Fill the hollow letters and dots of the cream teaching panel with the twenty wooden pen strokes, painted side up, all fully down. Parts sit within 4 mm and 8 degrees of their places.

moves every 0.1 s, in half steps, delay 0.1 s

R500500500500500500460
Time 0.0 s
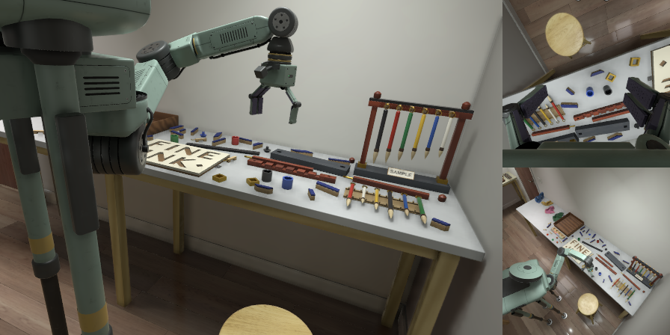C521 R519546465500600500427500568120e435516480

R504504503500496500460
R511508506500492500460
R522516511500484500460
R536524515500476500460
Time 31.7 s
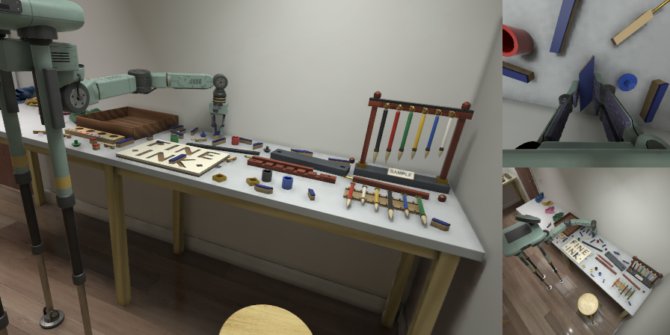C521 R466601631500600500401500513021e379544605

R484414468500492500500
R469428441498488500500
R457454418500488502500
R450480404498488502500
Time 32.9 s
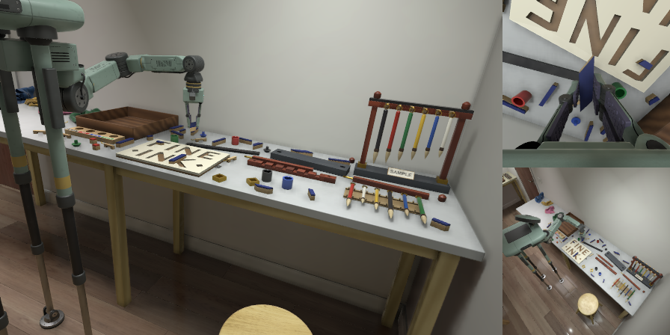C521 R441582582501600501401501489021e356530610

R446502395498486502500
R449500398498488502500
R448500396498488500500
R448504396498488500500
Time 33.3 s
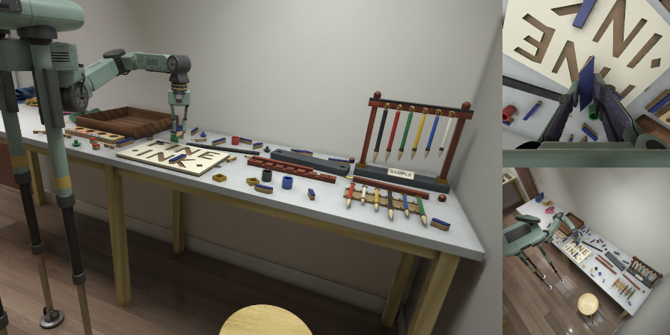C521 R431583561500600501402500480021e354527609

R450520402498488502500
R459538418498488502500
R474556446498490502500
R489562475
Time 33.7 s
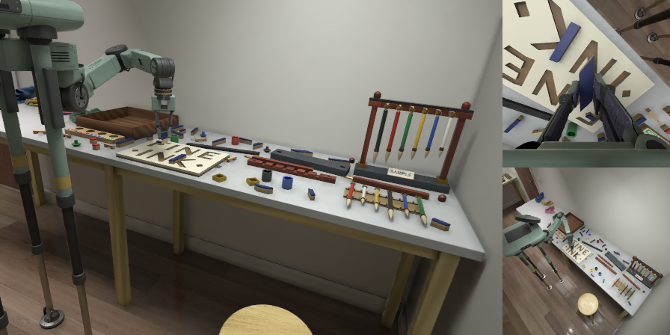C521 R421587541500600501404500472021e359523607

R497550493498498500500
R500530500
R500516500
R500510500
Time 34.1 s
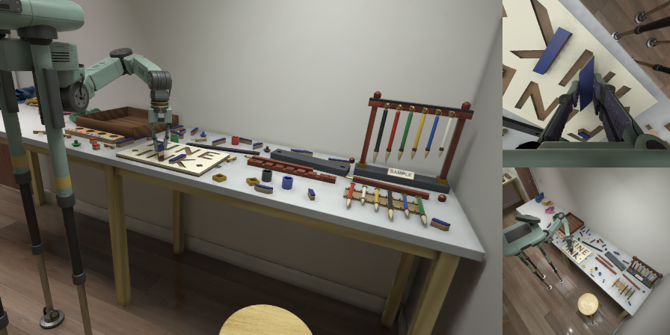C521 R419597538500600500405500469021e362526607

R500506500
hold
hold
R500500500
hold
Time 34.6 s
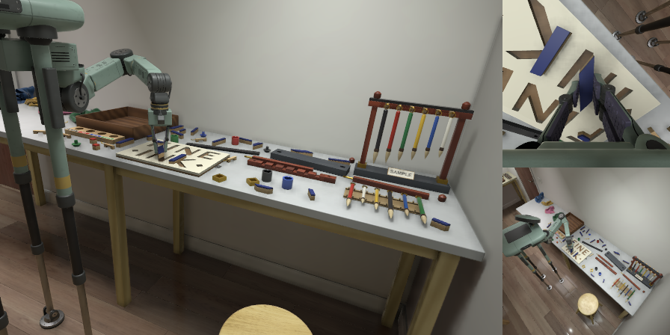C521 R419598538500600500405500469021e362526607

hold
R500506500
R500510500
R500510498
R500506498
R500506500
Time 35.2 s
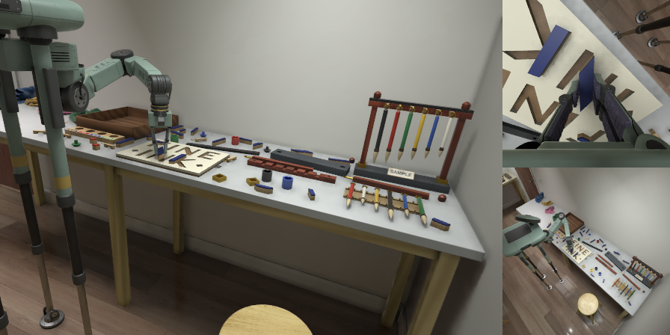C521 R419600538500600500405500469021e363527608

R500508500
R500510500
R500510500
R500508500
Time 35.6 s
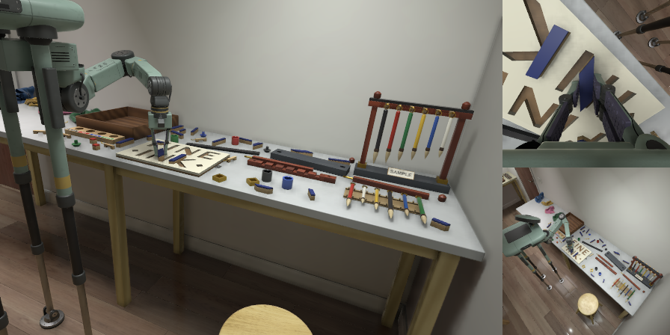C521 R419602538500600500405500469021e363528608

hold
R500502500
hold
hold
R500500502500500500510
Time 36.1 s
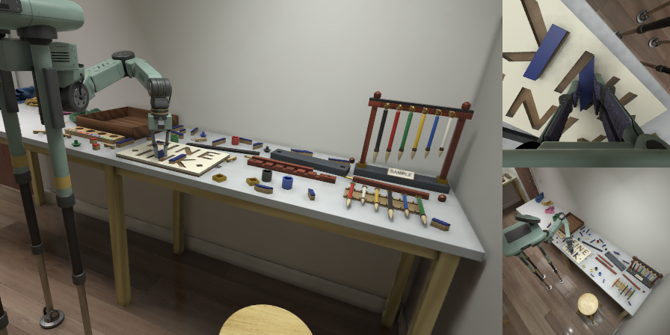C521 R419603538500600500405500469021e364528608

R500500502500500500506
hold
hold
R500494500
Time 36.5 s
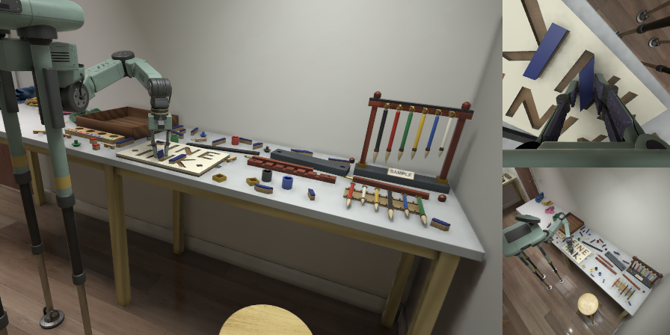C521 R419603538500600500405500469027e363528608

R500484500
R501462504500504500500
R500438510500508500500
R498430532500512500507
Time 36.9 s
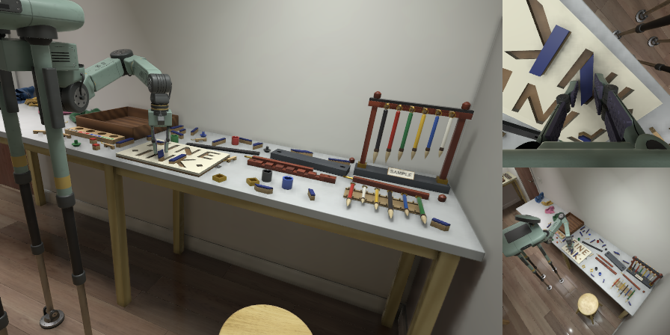C521 R419597539500600500404500471028e362527608

R495442564500516500500
R494464591500520500500
R491484604500520500500
R491496606500520502500
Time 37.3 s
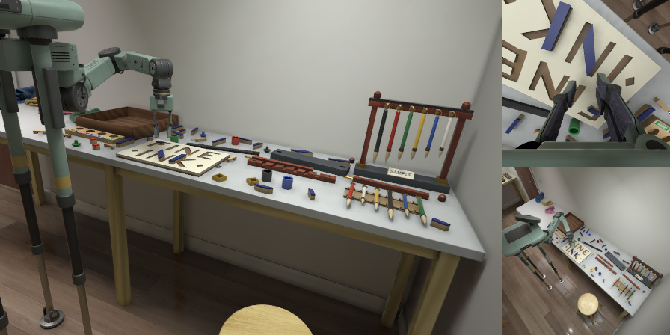C521 R418586553501600500401501483034e350526609

R493500607502520502500
R494502611502520500500
R492502609500520500500
R492500611502520500500
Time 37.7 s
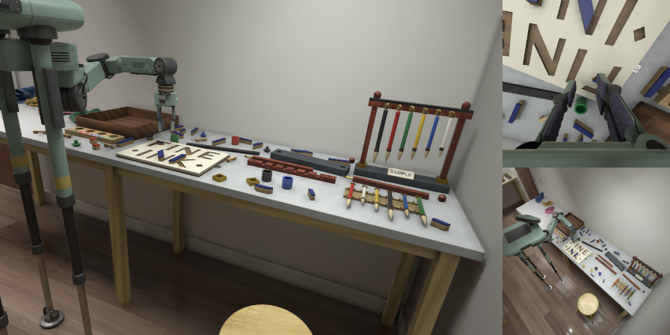C521 R416586575500600500400500497035e335533611

R492500609502520500500
R493502607502520500500
R493502607502520500500
R492500609502520500500
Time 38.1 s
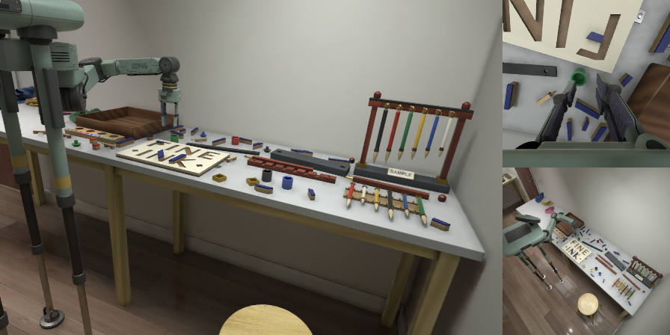C521 R414586598500600499401500512034e326538611

R492500609502520498500
R492502609502520498500
R492502611502520500500
R493500607502520500500
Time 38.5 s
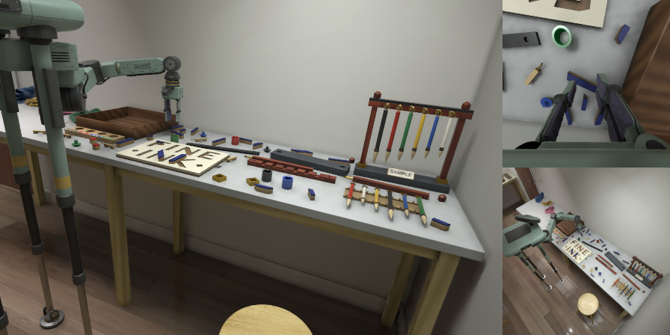C521 R412586621500600499404500527035e324541611

R495500607502520500500
R495502607502520500500
R494508601502520500500
R495518585502516498500
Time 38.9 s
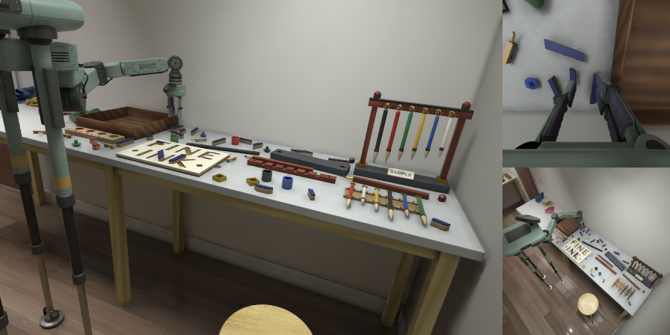C521 R410587643500600499408500540035e327541612

R497534555502512498500
R501538525
R502532509502502500500
R504520503
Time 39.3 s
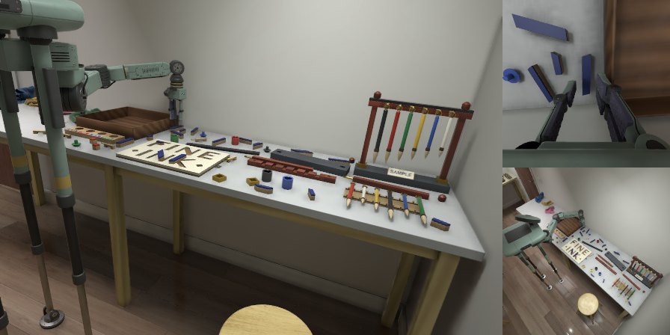C521 R410593653500600499412500547035e330544613

R502512500
hold
R500502500
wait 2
R500512498
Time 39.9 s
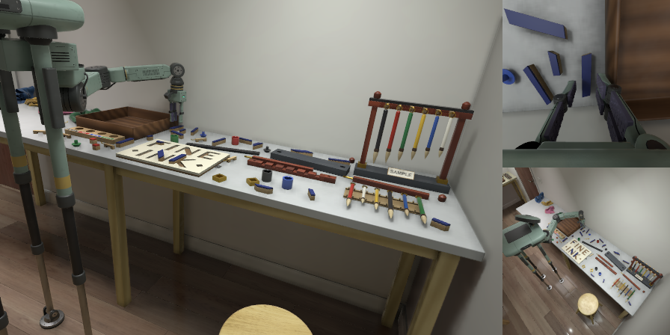C521 R410595654500600500412500547035e330546613

R498522498
R498532500
R500534500
R502530500
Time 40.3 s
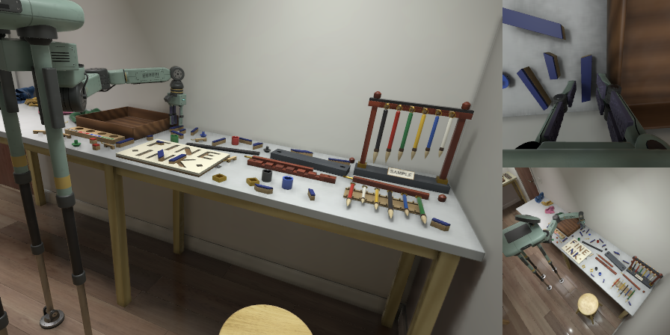C521 R410600653500600500412500547035e329548613

R500524500
R500514500
hold
hold
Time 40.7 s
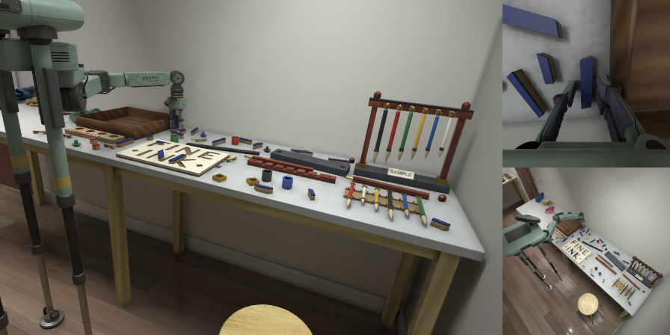C521 R410605653500600500412500547034e329550613

R500500500500500500465
hold
hold
hold
hold
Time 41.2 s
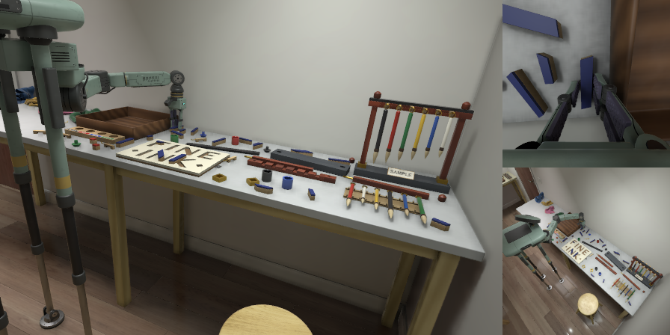C521 R410605653500600500412500547020e329550613

hold
hold
hold
hold
